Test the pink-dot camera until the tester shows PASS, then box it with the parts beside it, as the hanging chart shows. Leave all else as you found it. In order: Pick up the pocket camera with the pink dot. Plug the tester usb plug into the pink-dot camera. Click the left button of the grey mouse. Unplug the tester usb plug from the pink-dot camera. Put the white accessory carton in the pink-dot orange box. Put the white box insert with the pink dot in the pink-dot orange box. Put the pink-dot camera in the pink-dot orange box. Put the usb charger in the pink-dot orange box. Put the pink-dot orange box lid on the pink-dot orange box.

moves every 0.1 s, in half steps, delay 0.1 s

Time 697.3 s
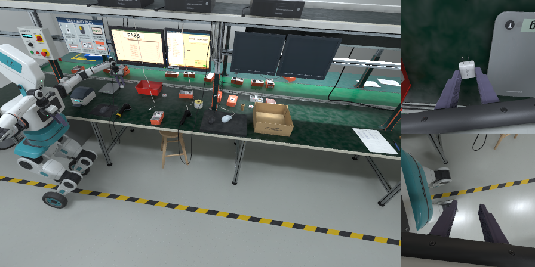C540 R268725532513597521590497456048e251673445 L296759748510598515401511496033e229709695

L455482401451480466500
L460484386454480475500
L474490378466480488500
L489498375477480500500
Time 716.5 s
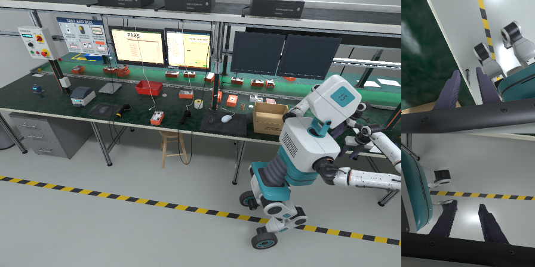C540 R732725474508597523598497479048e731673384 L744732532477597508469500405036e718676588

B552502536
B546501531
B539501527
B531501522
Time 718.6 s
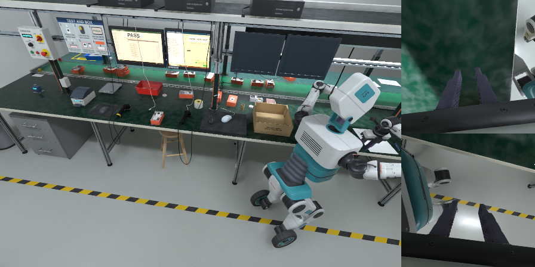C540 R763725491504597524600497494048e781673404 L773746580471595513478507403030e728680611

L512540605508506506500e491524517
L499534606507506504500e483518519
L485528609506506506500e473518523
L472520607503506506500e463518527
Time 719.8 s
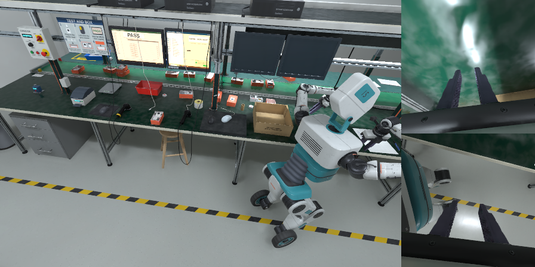C540 R763725491504597524600497494048e781673404 L757760650460589521464506407030e710693625

L451508602500504506500
L444504598500504506500
L436500589501502507500
L422496575501498504500e472500508
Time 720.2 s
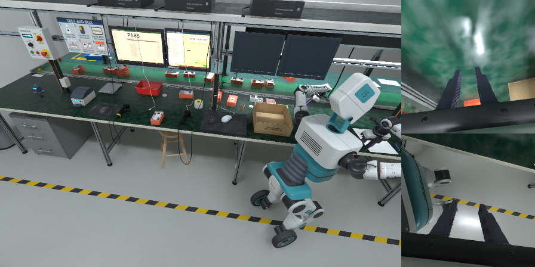C540 R763725491504597524600497494048e781673404 L746761672457588521462503408030e707697626

L411490563501494504500
L403484552501492504500
L400484546501492504500
L397482543501490504500
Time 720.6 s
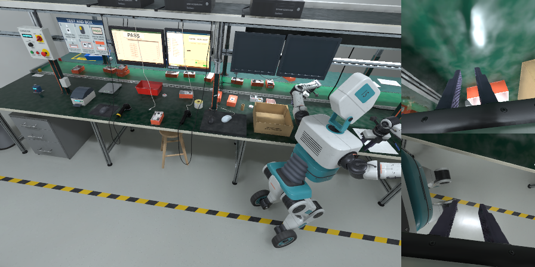C540 R763725491504597524600497494048e781673404 L726759686453586519465502406030e698698628

L396482542500490506500
L397482543500490506500
L399482542501490507500
L410484536503492506500
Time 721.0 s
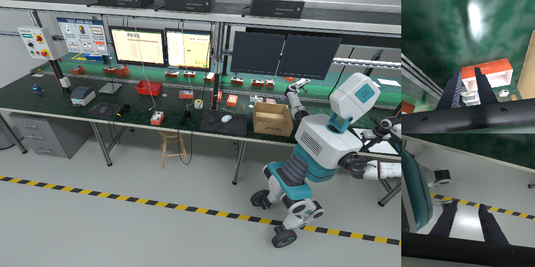C540 R763725491504597524600497494048e781673404 L703755696449585515472500404030e689700629

L424486531501494504500
L449490522501496504500
L471494514
L487498507501498501500
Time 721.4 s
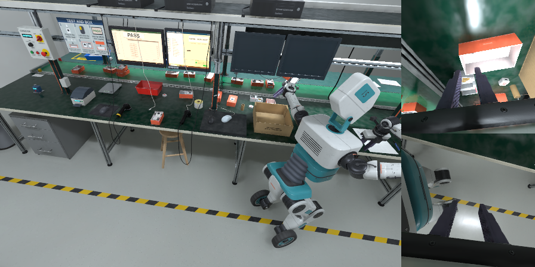C540 R763725491504597524600497494048e781673404 L687752703446583512477500403030e686701629

hold
hold
hold
hold
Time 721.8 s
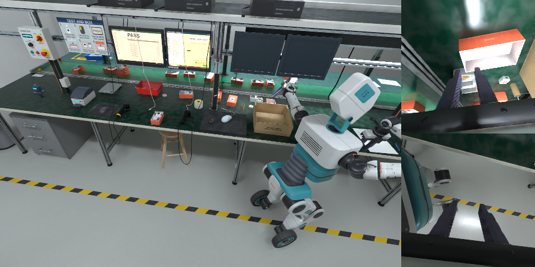C540 R763725491504597524600497494048e781673404 L685752703445583512478500402030e686701629

hold
L501500501
hold
hold
hold
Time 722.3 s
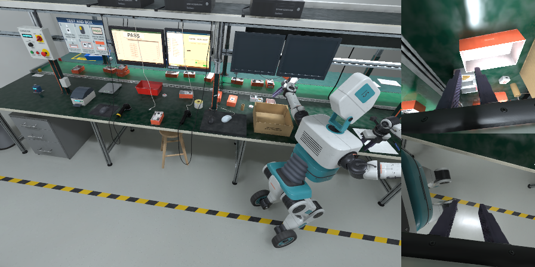C540 R763725491504597524600497494048e781673404 L685752704445583512478500402030e687701629

L496512507500498500500
L493526513500496500500
L491540514500496500500
L493546513501496501500
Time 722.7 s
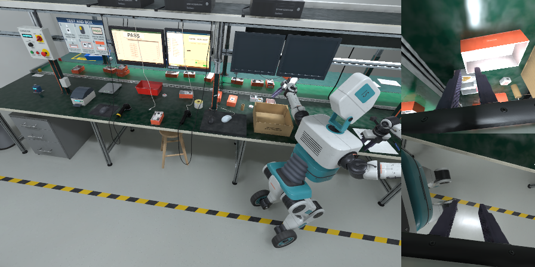C540 R763725491504597524600497494048e781673404 L684755705445583511480500402030e690702629

L496546507
L500540503
L500530500
L501520501
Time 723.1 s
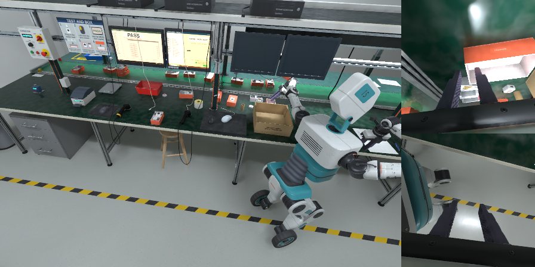C540 R763725491504597524600497494048e781673404 L683765706444582511482500402030e693706629

L500510500499500499500
L500502500
hold
hold
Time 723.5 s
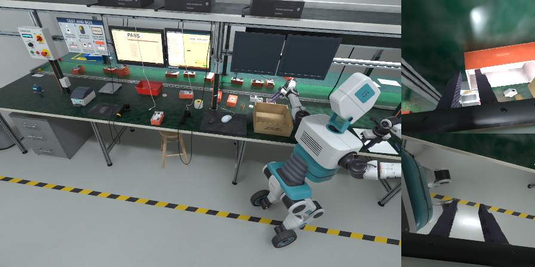C540 R763725491504597524600497494048e781673404 L683767706444582510482500402030e694707630

L500500500500500500470
hold
hold
hold
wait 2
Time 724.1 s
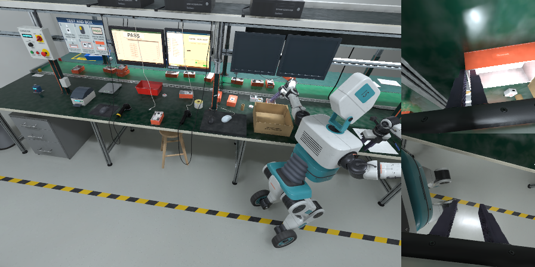C540 R763725491504597524600497494048e781673404 L683767706444582510481500402002e694707629

hold
hold
L500478500
L504456499500502500500
L526446495501512501500
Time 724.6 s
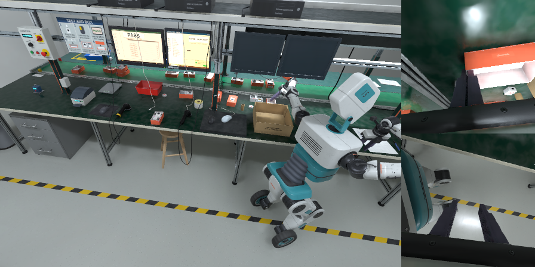C540 R763725492504597524600497494048e781673404 L683764707444582510481500402001e694706629

L551448493503526506500
L578460489504540510500
L601478487504550513500
L611486485504554516500
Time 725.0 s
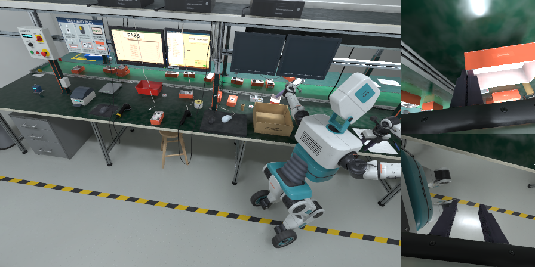C540 R763725491504597524600497494048e781673404 L697754705445579526459501409001e687702629

L611486483504554518500
L611488480502552520500
L611490474501546521500
L607494464498536518500
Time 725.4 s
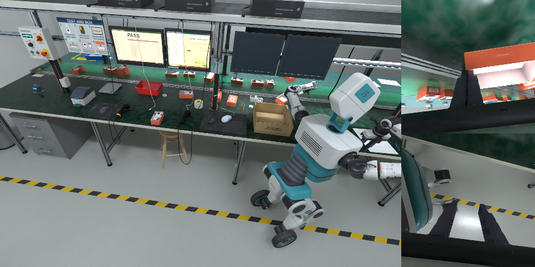C540 R763725491504597524600497494048e781673404 L721752700449570550426494433001e690701629

L603502451495526515500
L596508441491518511500
L593510436489512508500
L591510433490508507500
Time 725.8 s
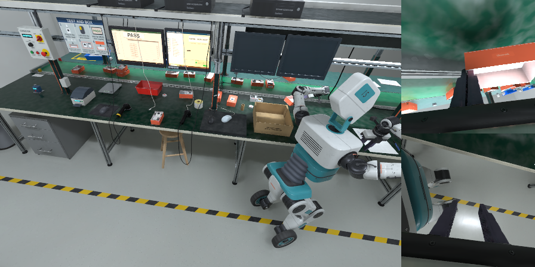C540 R763725491504597524600497494048e781673404 L744752689451567556416483448001e704699627

L589510428489508505500e580490471
L581508420489506500500e563482470
L570504411489502494500
L559504399489498488500
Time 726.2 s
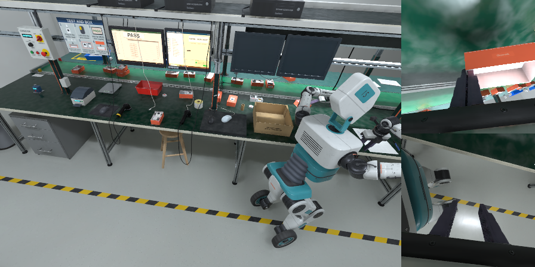C540 R763726491504597524600497494048e781673404 L762754672453570553414478454001e720697621

L552502395490494484500
L545500393492492483500
L542498391490490481500e517482486
L532494389490486481500e515468483
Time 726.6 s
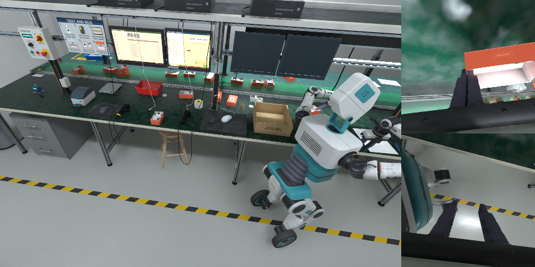C540 R763725491504597524600497494048e781673404 L773754649459579547414484451001e726696618

L519488384493480481500e509464483
L505486384493474481500e502460484
L497482384493472481500e499462487
L494480384493470481500e499464487
